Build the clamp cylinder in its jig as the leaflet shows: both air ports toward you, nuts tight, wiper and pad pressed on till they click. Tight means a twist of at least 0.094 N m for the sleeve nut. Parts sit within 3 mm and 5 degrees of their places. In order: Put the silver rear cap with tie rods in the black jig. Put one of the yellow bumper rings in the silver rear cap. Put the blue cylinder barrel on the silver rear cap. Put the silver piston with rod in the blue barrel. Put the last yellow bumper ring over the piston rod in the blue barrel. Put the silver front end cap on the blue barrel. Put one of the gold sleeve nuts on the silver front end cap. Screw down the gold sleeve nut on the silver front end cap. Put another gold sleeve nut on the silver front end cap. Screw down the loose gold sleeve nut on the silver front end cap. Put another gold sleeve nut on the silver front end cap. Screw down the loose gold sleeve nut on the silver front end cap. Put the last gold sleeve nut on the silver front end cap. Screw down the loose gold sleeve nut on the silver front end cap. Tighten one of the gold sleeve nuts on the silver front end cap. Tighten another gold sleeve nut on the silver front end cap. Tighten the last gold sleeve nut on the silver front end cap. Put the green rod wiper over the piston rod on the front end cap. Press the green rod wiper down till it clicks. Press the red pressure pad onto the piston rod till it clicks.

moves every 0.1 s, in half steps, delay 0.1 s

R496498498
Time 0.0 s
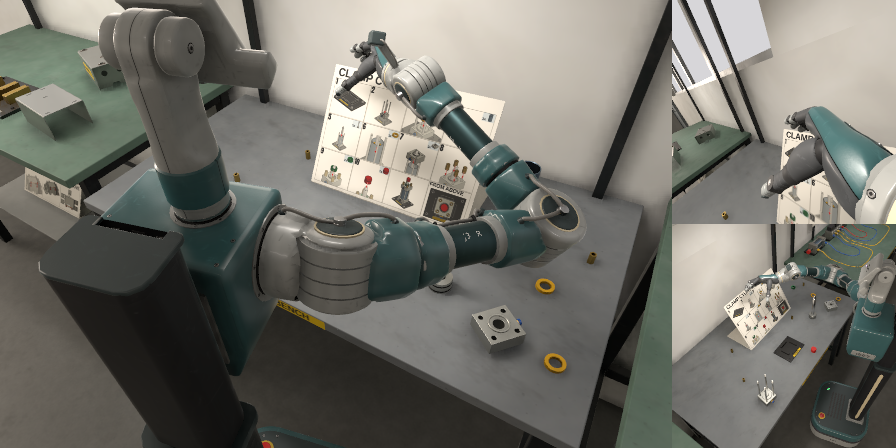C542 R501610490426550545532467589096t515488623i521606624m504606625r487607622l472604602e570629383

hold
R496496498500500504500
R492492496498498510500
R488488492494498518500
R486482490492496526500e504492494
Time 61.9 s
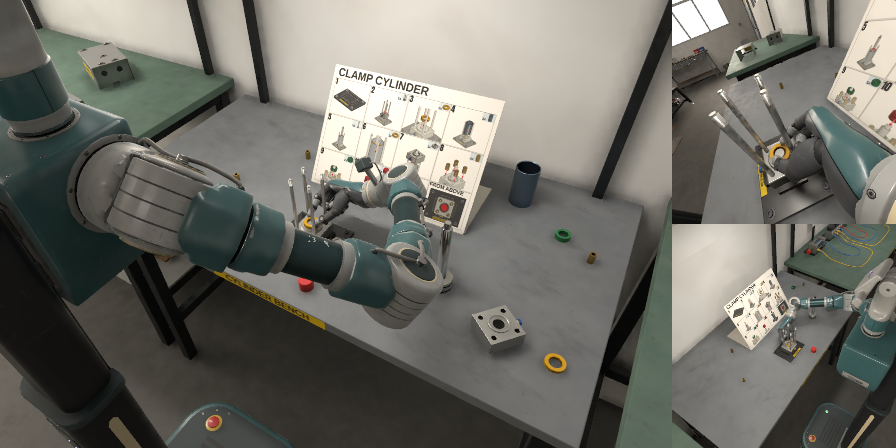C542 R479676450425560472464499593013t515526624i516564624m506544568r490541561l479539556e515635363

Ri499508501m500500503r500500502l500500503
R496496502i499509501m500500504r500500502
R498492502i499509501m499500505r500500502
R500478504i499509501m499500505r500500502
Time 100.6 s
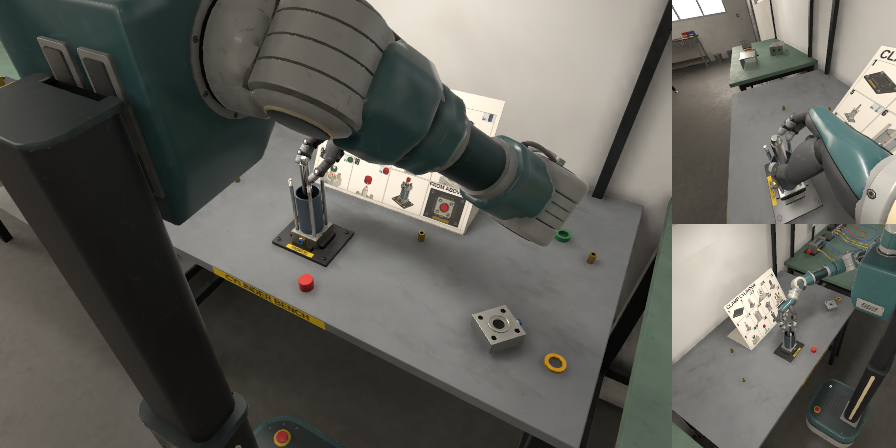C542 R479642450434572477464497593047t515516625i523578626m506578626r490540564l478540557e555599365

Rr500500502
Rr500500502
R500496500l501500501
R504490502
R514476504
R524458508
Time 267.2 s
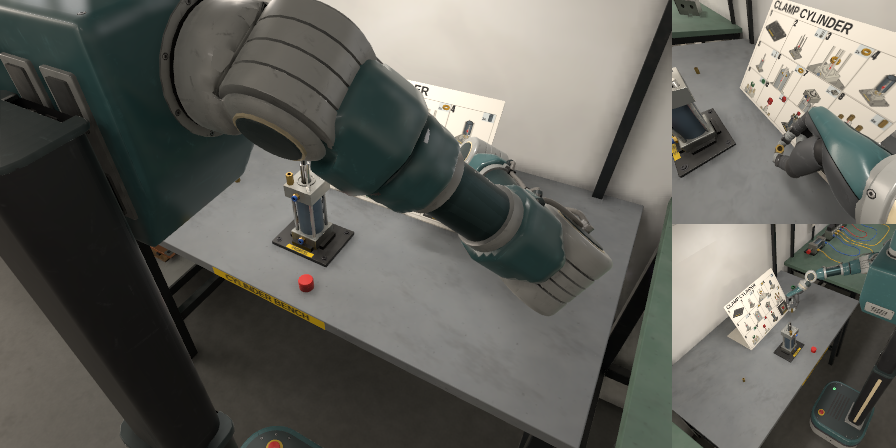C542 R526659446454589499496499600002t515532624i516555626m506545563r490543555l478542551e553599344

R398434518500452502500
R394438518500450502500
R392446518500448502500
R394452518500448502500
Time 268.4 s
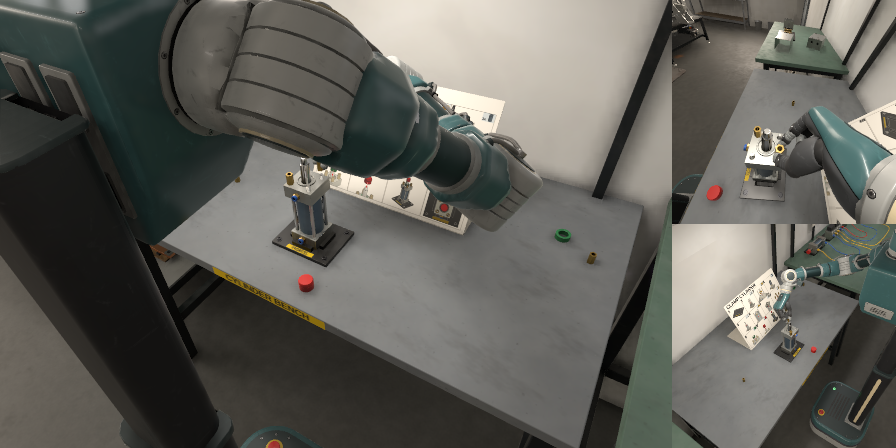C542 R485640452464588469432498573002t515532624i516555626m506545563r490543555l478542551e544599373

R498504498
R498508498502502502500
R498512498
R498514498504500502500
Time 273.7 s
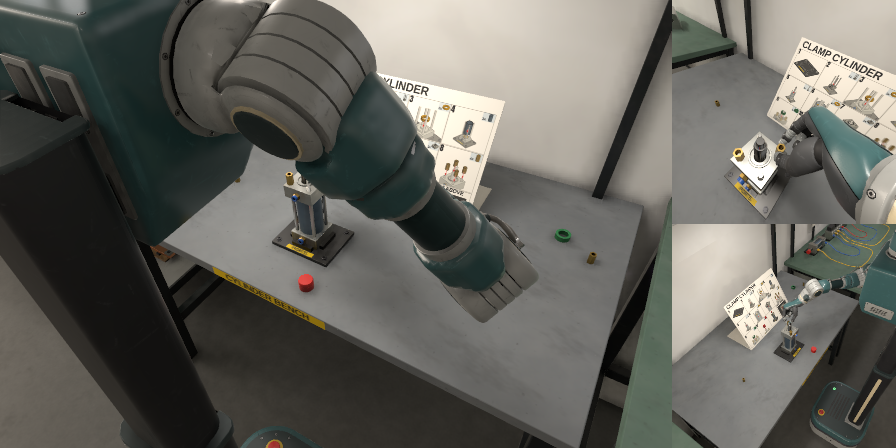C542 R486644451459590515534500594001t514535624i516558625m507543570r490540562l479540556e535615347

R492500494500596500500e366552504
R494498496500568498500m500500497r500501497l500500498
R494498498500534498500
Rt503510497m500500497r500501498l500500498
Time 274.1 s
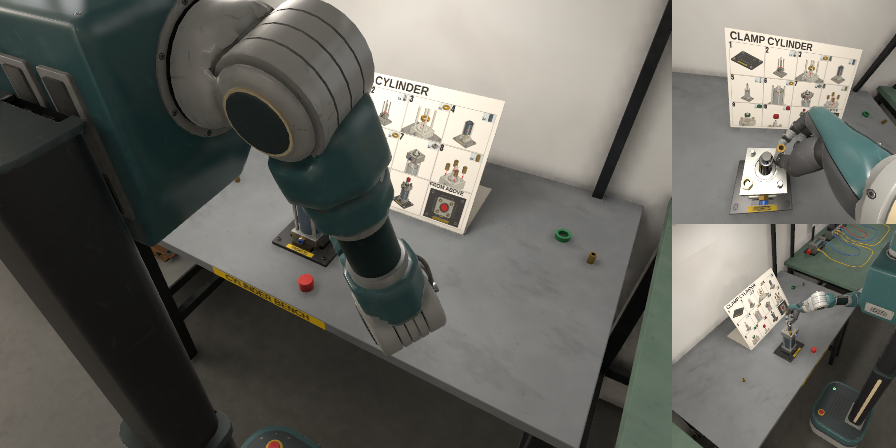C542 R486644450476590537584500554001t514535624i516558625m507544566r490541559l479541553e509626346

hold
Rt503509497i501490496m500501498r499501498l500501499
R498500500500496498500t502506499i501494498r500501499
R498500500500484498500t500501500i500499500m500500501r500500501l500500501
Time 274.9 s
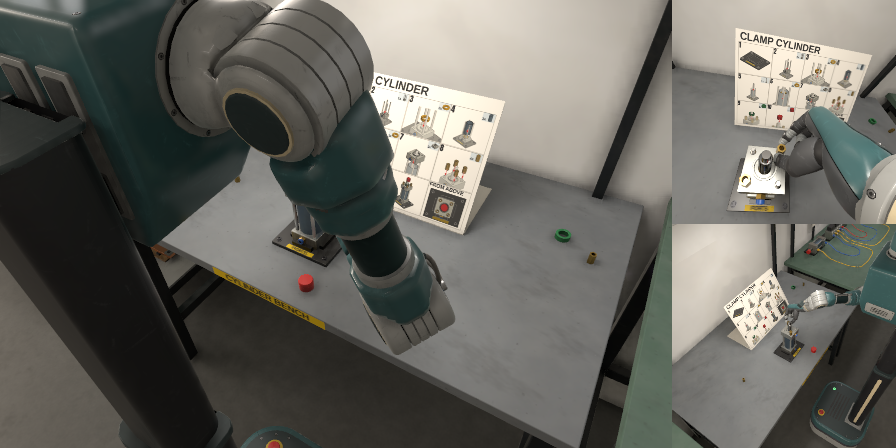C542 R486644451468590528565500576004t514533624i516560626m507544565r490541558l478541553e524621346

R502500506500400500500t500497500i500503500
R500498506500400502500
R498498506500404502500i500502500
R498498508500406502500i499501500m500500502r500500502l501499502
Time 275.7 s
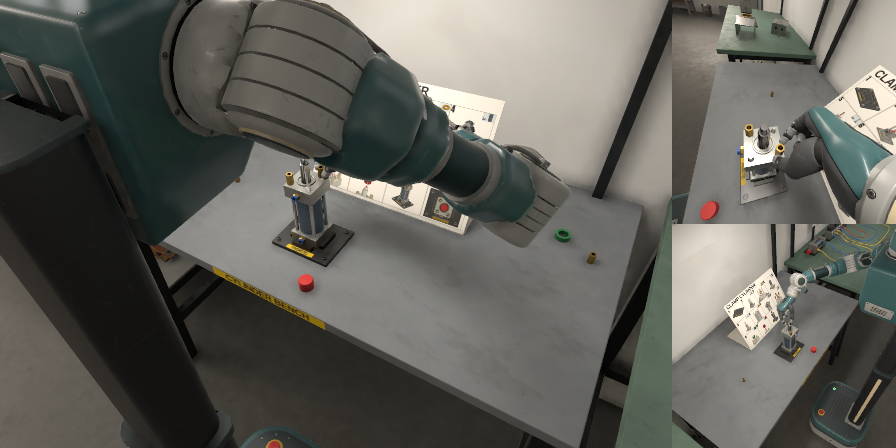C542 R486644452465590475442500581009t515530624i515564626m506543570r490540563l478539557e547596372

R488498504500400500500m500500502l500500502
R490498502500424500500m500500502r500500502
R494498498500460500500
R500498496
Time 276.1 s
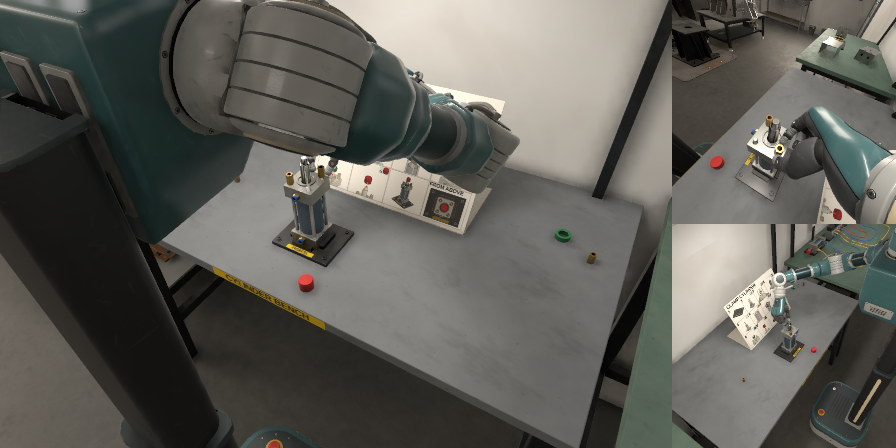C542 R484644452483590461407499537009t515530624i515564626m506543573r490540565l478539559e539593387

hold
hold
hold
hold
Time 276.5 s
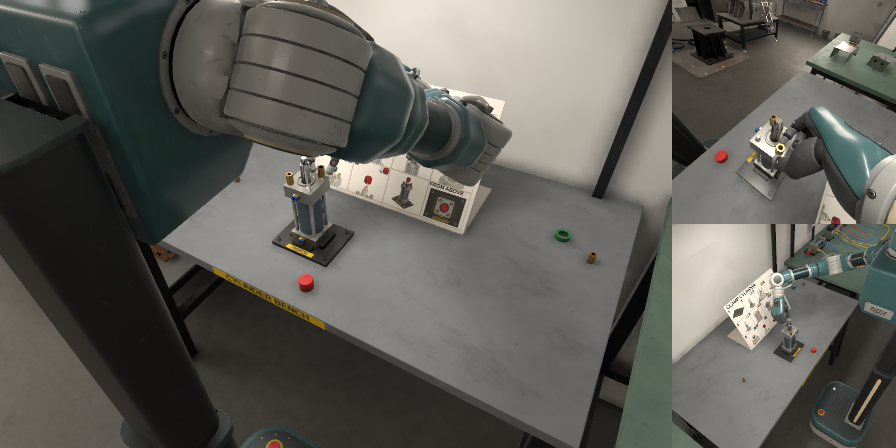C542 R485644452485590460405499532009t515529624i515564626m506543574r490540566l478539559e538592389

R494500500
R496500500
R496500500
hold
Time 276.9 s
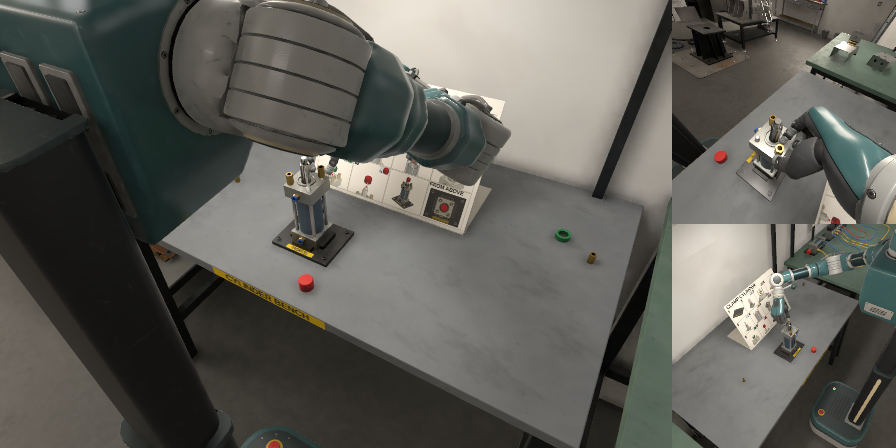C542 R485644452485590460405499532009t515529624i515564626m506543574r490540566l478539559e537592389

R496500500
hold
Rt500503500i500496500
R498500498t501505500i501494500
R498500498500502500500t500505500i501494500
Rt500501500i501494500
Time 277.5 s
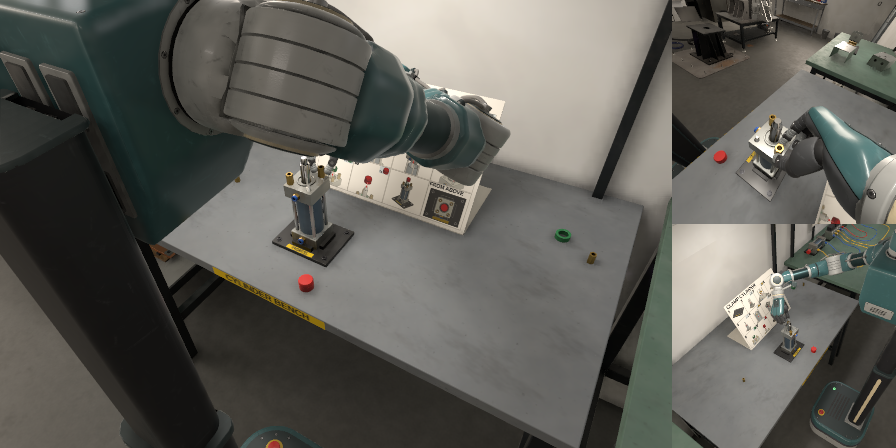C542 R485644452485590460405499532004t515532625i516560626m506543574r490540566l478539559e537592389

R496498498500504500500t500499500i500494500
R496500498500506500500t500505498i500496498r500500499
R500500498500514500500t501511497i501493497m500500498r500500498l501500498
R502500496500540498500t502515495i502490495m500500497r500500497
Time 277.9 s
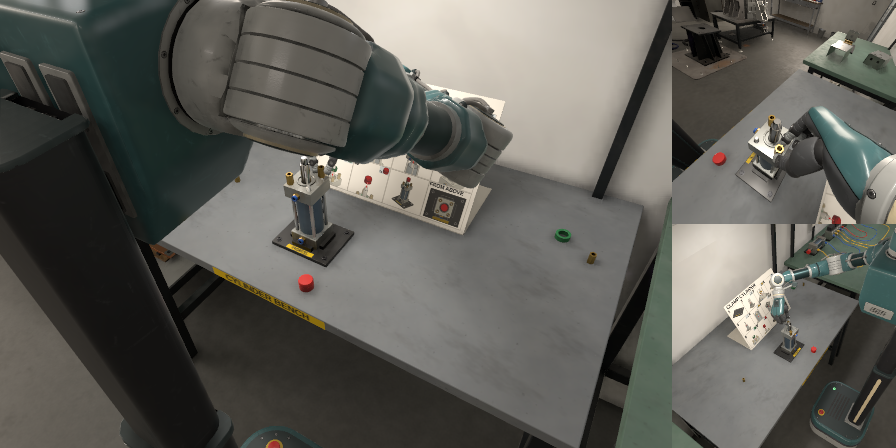C542 R485644452483590461407499537002t514533624i516557626m506544573r490540565l479539559e538593387

R502500496500570498500t502513496i502489496m500500497r500500497l501501497
R504500494500592500500m500500497r500500497e554520401
R502500492500602500500t502512497m500500497r500500497l501500498
R500500490500602500500m500500497r500500497l500500498e520536394
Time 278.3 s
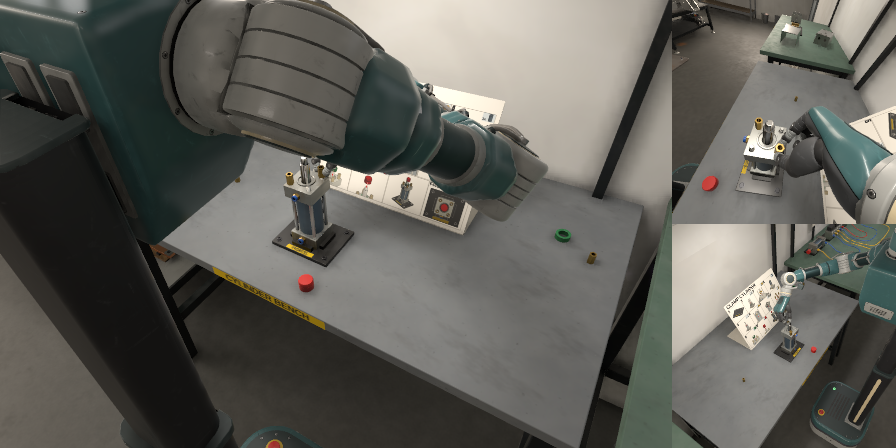C542 R486644452465590475442500582001t514534624i516557626m506544569r491540562l479540556e548596370

R498500490500600500500e492552400
R496500490500598500500m500500497r500500497l500500498e467562413
R494500492500598500500e443568427
R492502492502600500500t504511497m500500497r499501498l500501498
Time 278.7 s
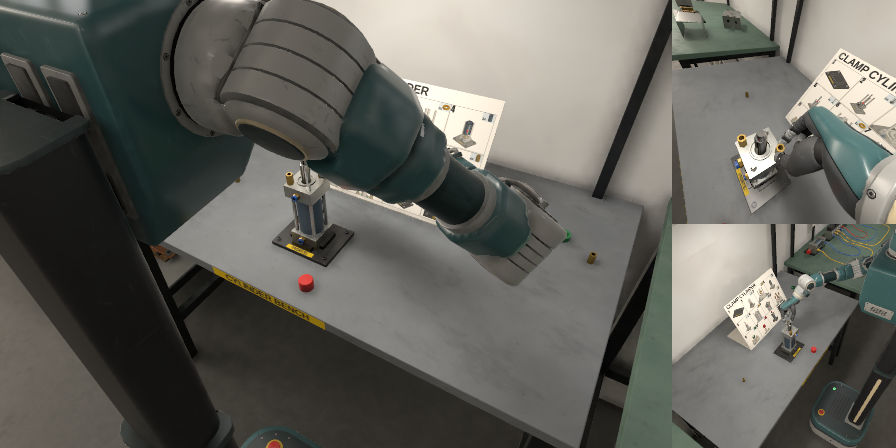C542 R486644451457590499498500600001t513535624i516557626m506544567r491540559l479540554e546604355

R490502492502606498500
R490500492500608498500m500501498r500501499
R490500494498606500500m500501498r500501499l500501499e354566498
R490500496500586500500e392538516
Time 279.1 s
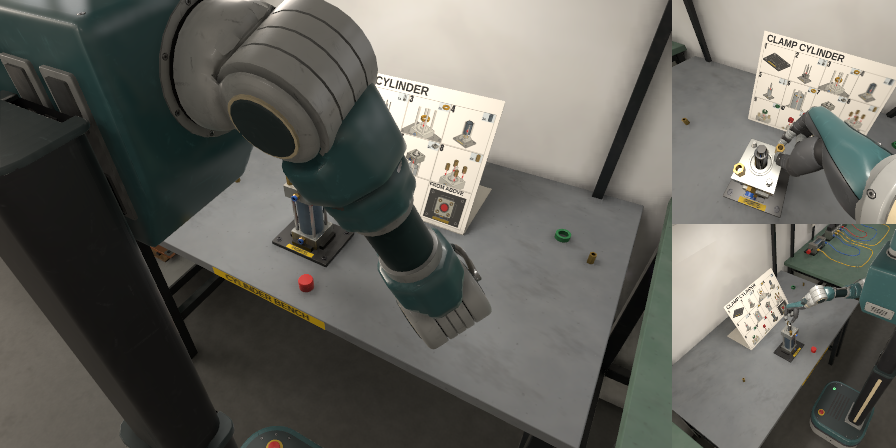C542 R486644450469590531571500571001t514535624i516558626m506545564r490541557l478541552e518623345

R492500498500550498500e444516517
Rr500501499
hold
hold
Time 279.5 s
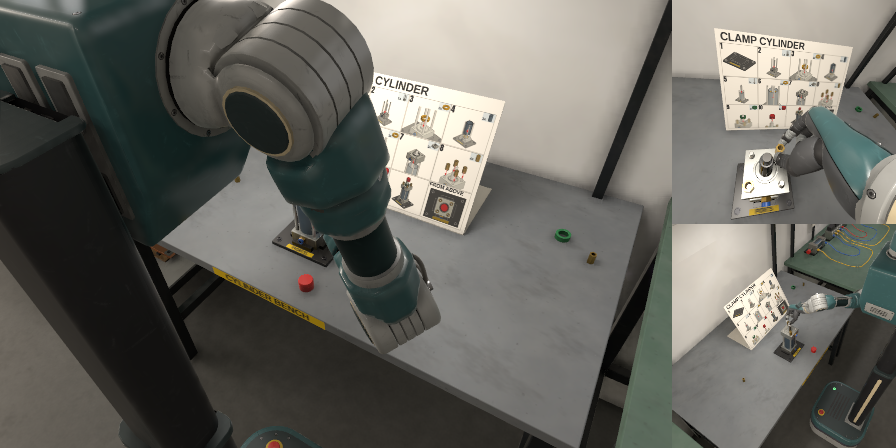C542 R486644450476590538585500553002t514535624i516557626m506545563r490542556l478542551e511625346

R496502502498486498500t504509497i501490496r500501500
R498502504498470498500t502504499i501496499
R500502504498446500500t500499500i500501500r500499500
R500502506500424500500r500499500e608456498
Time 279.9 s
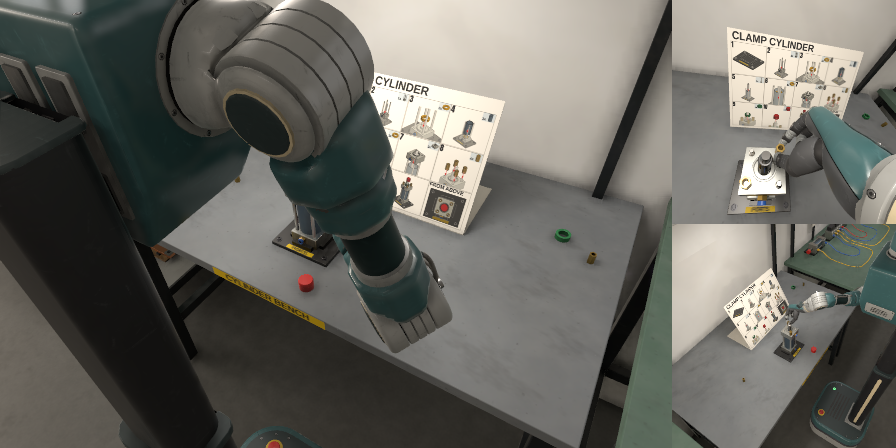C542 R486644450470590532573500569003t514534624i516559626m506545563r490542556l478542551e518623346

R500502506500406500500t500498500i500501500
R500502506498396500500t500498500i500502500
R500498506498398502500t500496500i500505500m500500501
R502496508500402502500m500500502r500498503l500498504
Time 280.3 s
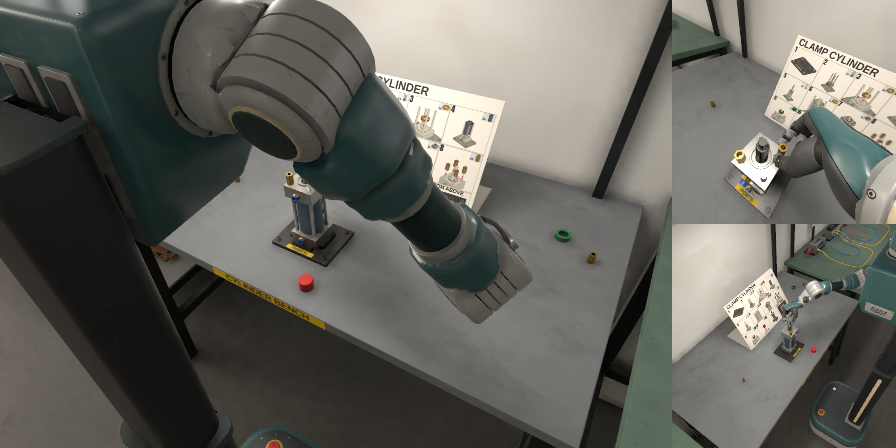C542 R485645451458590506514500599007t514531624i516562626m506545563r490542556l478542551e542609351

R500498508500406502500t500499500i499503500m500499507r500499506l500499503
R498498508500406500500t501500500i499500499m500499504l500499506
R494498508500402500500m500499507r500500503l501499504
R492498508500396502500m500500505r500500502l501499504
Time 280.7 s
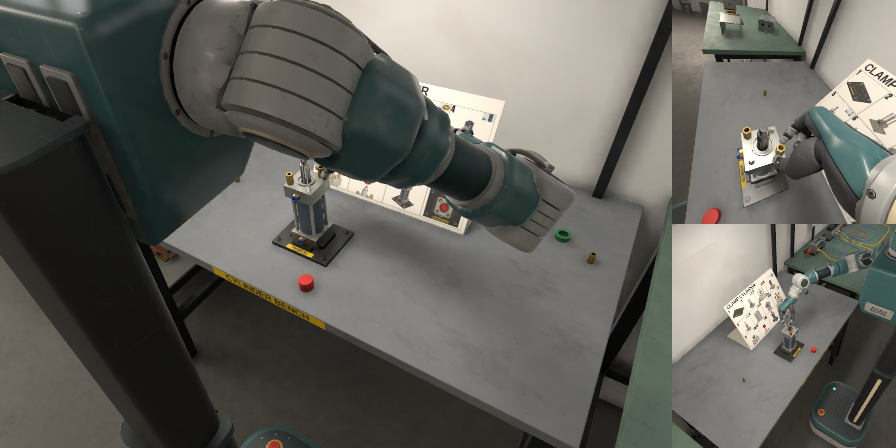C542 R485644452463591479451500587009t515529624i515564625m506544569r490540562l478540557e550596367

R490496506500394502500m500500505r500500502
R488496504500398502500r500500502
R490496502500420502500r500500502
R494498500500456500500
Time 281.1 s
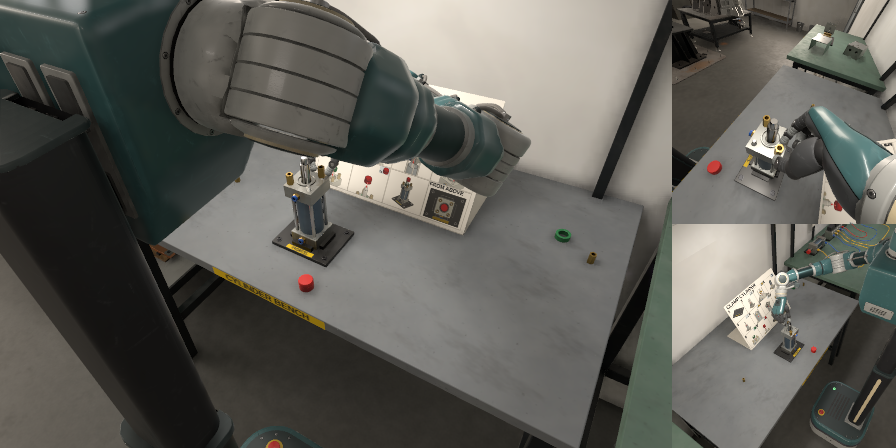C542 R485644452481590462410499543009t515529624i515564625m507543574r491540564l479539559e542593383

hold
hold
R498500496
hold
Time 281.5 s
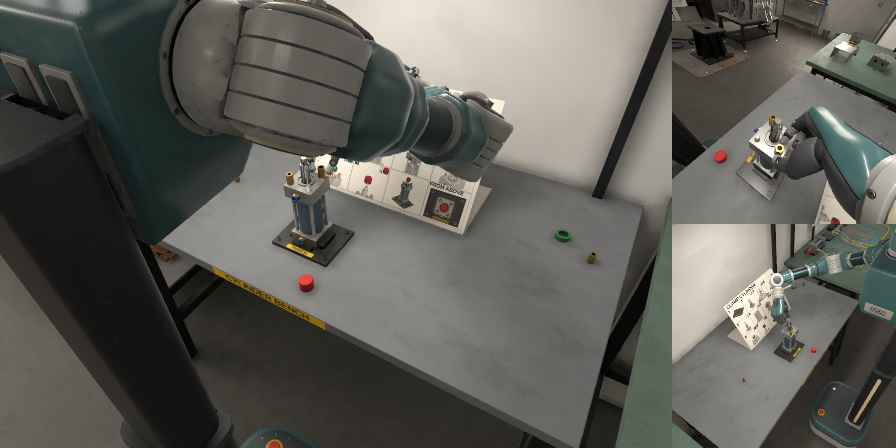C542 R485644452486591460405499532009t515529624i515564625m507543574r491540565l479539559e538591389

Rt500502500i500499500
Rt500505500i500496500
R498500500498502500500t500505500
R498500498500504500500t500505500i500496500
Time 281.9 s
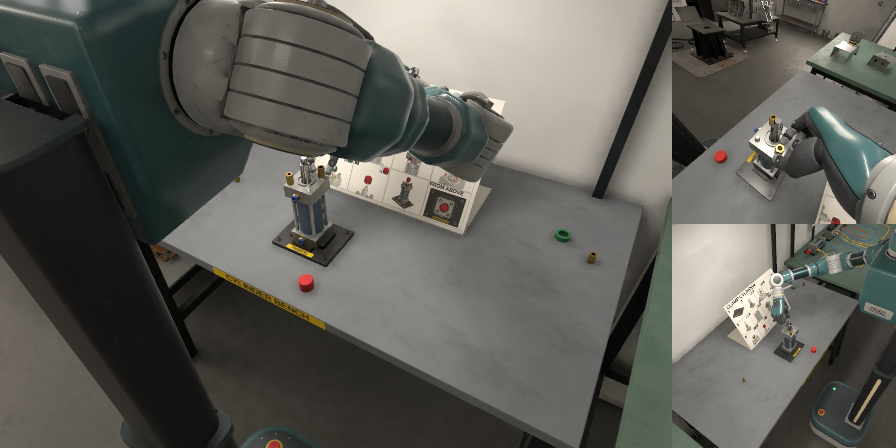C542 R485644452486590460405499532006t515532625i515562625m507543574r491540565l479539559e538591389

R496500498500504500500t500499500i500496500
R496500498500506500500i500496500
R496498500500512500500t500502499i500499500
R500500498500538500500t501509498i501497499m500500499
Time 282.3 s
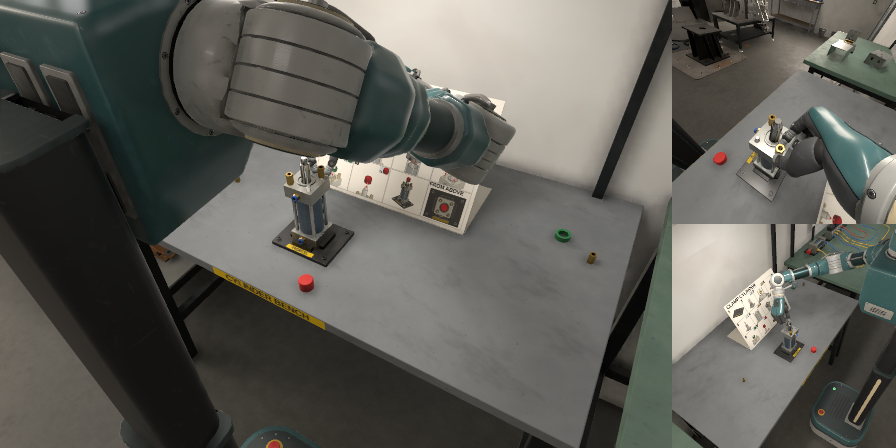C542 R485644452483590460407499537004t515531625i516558626m507544574r491540565l479539559e539592388

R504500496500568498500t501513497i501493497m500500497r499500498l500500498
R506500492500592498500t502515496i502491496r500500497
R502500492500604500500t502512496i502490496m500500497r500500497l501500497
R500500492500604500500t502511497i502489496m500500497r500500497e520536392
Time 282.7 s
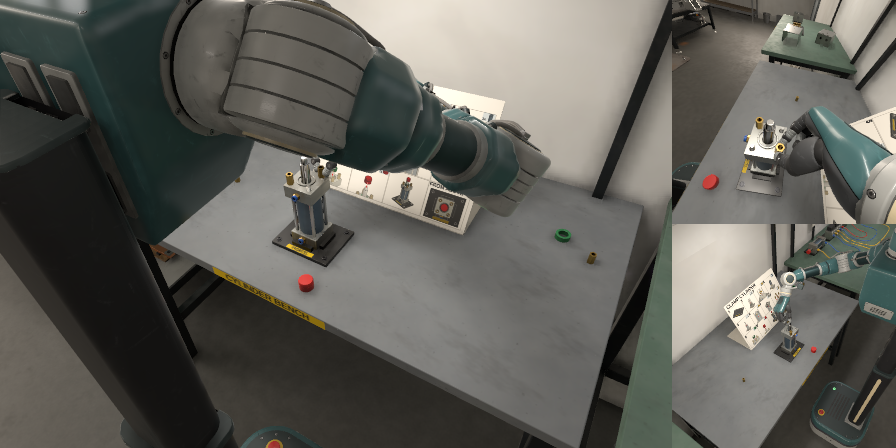C542 R486644452468590472434500575001t514535624i516558625m507544571r490540563l479539557e546595375

R498500492502598500500m500500497r500500497l501501498e498546404
R494500492502594500500m500500497r500500497l500500498e475556418
R494500492502594500500e453564429
R492500492500596500500m500500497r500501497l500500498e421578441
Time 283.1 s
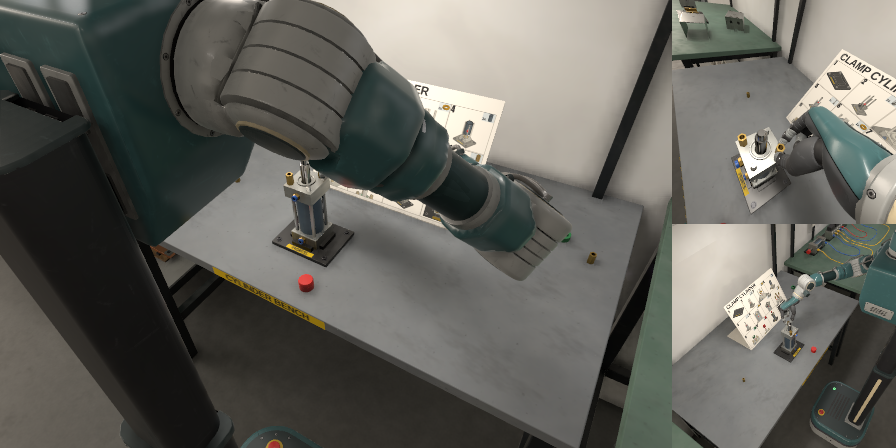C542 R486644451457590502504500600001t513535624i517558625m507544567r490540559l479539554e545606353

R492500494500602498500
R490500494500608498500t504511497m500500497l500501498
R490500494500606498500
R490500496500594500500m500501498r499501499l500501499e382546512
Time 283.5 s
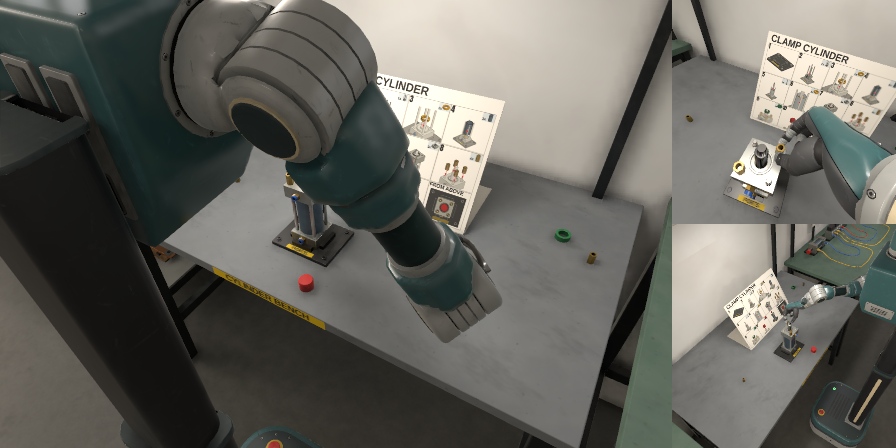C542 R486644450468590530568500573001t513535624i517558625m507544564r491541557l479540552e520622345

R494500498500558498500e438520519
Rt504510497i501490497r499501499l500501499
R498502500498504498500i501489496r500501499
hold
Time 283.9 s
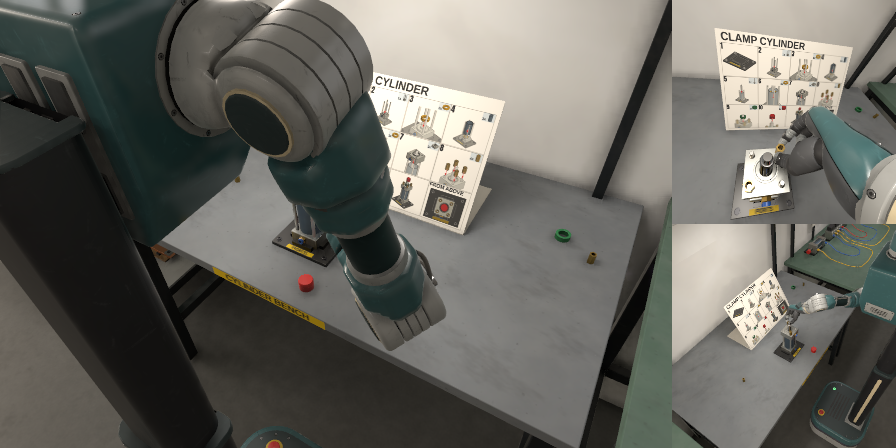C542 R486644450477590538585500553001t514535624i516558625m507545563r490542556l478541551e513625347

hold
R496500502498492500500t502505499i501495499
R498502502498478500500t499500500i500501500
R500502502500456498500t500499500i500501500
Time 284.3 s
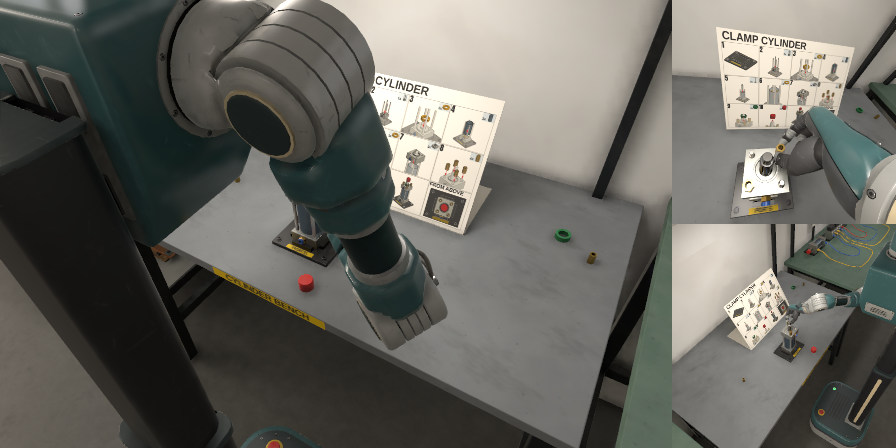C542 R486644450474590535581500558002t513534625i516559625m507545563r490542556l478542551e515624347

R502502504500432498500t500498500i500501500e596460494
R502502506500412500500t500498500i500502500
R502502506498398500500t500497500i500503500
R500500506498396502500t500497500
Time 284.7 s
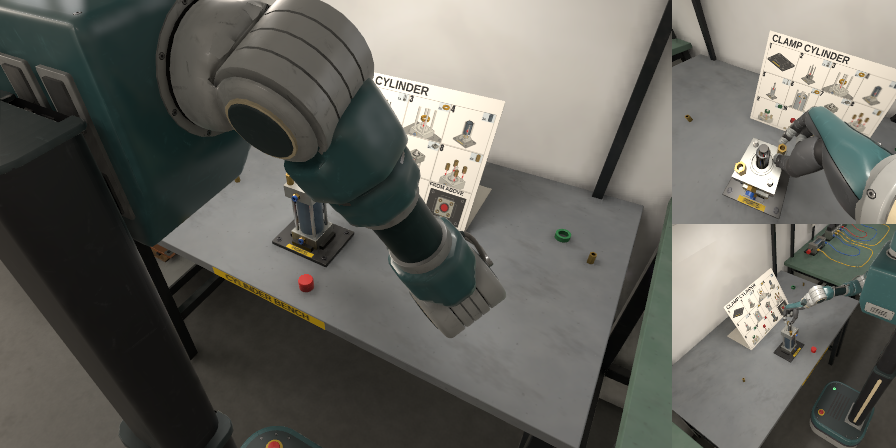C542 R486645451462590520547499589006t513532625i516561625m507545563r490542556l478542551e530618347

R500496506500402502500i500501500m500500502r500499502l500499501
R500496508500408502500t501499500i499501500
R498498508500410500500m500499507r500499506l501498505
R496498508500410500500t501500500m500499504r500499504l501499504
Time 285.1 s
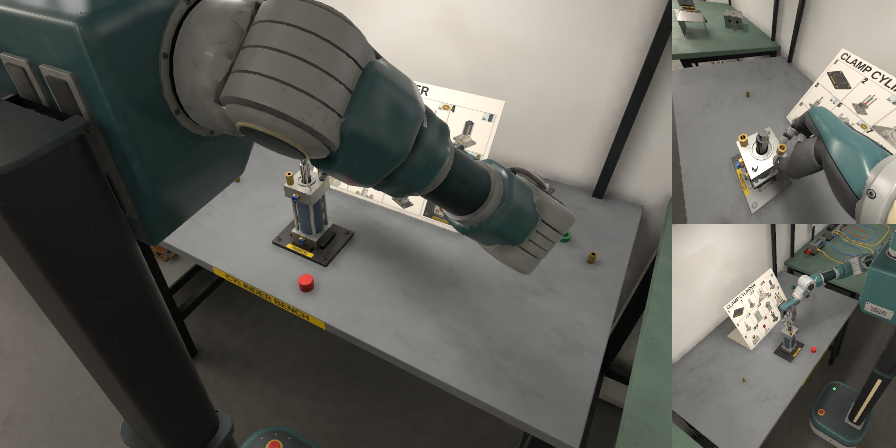C542 R485644451458590492481500598009t514530625i515563625m507545565r490541558l478541552e549601357

R494498508500404502500t501500500m499499507
R492496506500396502500m499500505r500500502l500500502
R488496506500394502500m500500505r500500502
R488496504500402502500r500500502l500500502
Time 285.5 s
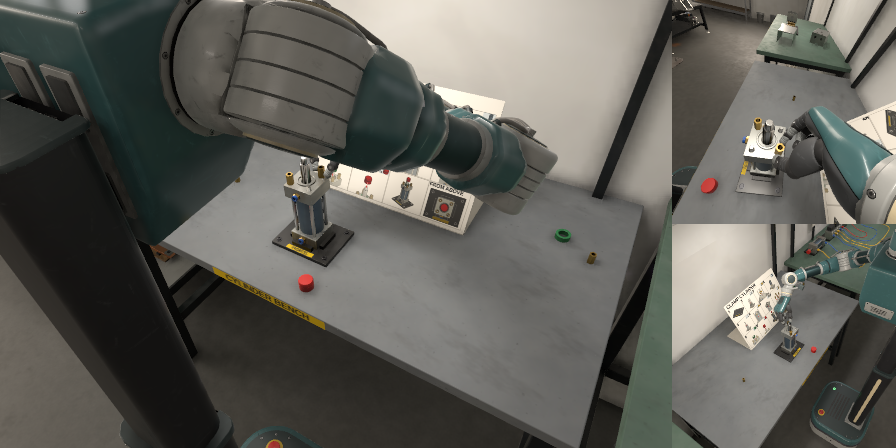C542 R485644452472590468424499565009t515530625i515564625m506543573r490541562l478539557e548593375

R492498502500434500500r500500502
R496498498500470500500r500500502l500500502
Rr500500502
Rl501500501
